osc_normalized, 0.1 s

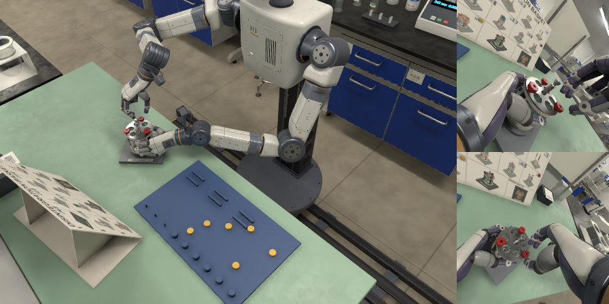R 560 -194 150, 0 -1 -100, 93 -37 0, 32, tips 15 24 124, 24 71 125, 6 71 125, -10 40 66, -21 39 60. L 591 -164 78, 20 -96 -19, -98 -20 0, 78, tips 15 -1 125, 21 -93 126, 4 -94 125, -13 -94 122, -28 -93 108. Base. Camera 971 774 1008, -43 -52 -74, -73 68 -6

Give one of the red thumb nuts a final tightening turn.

[-0.004, -0.004, -0.003, -0.003, -0.009, 0.055, 0.38, -0.006, -0.040, 0.006, 0.000, 0.000, 0.000, 0.000, 0.000, 0.000, -0.006, 0.000, 0.013, 0.000, 0.006, 0.013, 0.000, 0.000, 0.000, 0.000, 0.000, 0.000, -0.31, 0.000, 0.000, 0.000, 0.000, 0.000, 0.000, 0.000, 0.000, 0.000, 0.000, 0.000, 0.000, 0.000, 0.000, 0.000, 0.000, 0.000, 0.000]
